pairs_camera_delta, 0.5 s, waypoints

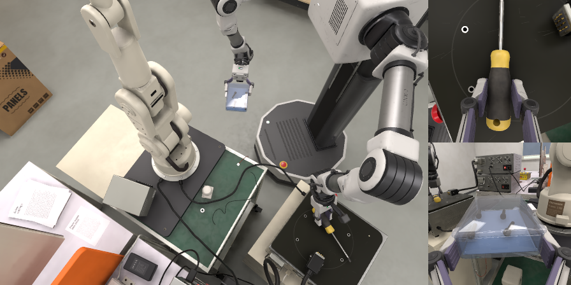R 101 -211 1216, -14 90 -41, -99 -10 11, 87. L 400 278 1048, 24 72 65, -89 43 -15, 32. Camera 1174, -5 -43 -90

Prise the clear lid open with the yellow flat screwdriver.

R: position x=+14 y=+10 z=-5 rotation rx=-1.5 ry=-8.2 rz=-17.1 grip=-17 | L: position x=-45 y=-56 z=-20 rotation rx=-3.2 ry=-4.7 rz=-13.8 grip=-32
